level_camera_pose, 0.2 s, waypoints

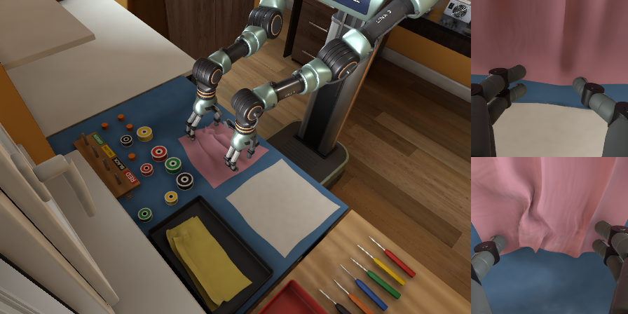R -68 816 796, -6 100 -6, -73 -9 -67, 100, tips 0 -59 145, 12 58 147, -12 58 147. L 64 800 645, 0 100 0, 73 0 68, 52, tips 0 35 145, 12 -34 147, -12 -34 147. Base. Camera 837, 4 77 63, 100 -5 0
R483704449494600494427491433100t500500500i500500500m500500500 L516700411500600500573500568052t500500500i500500500m500500500 B500500500

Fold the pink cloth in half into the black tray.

R483704449495599491427490432100 Li500499500
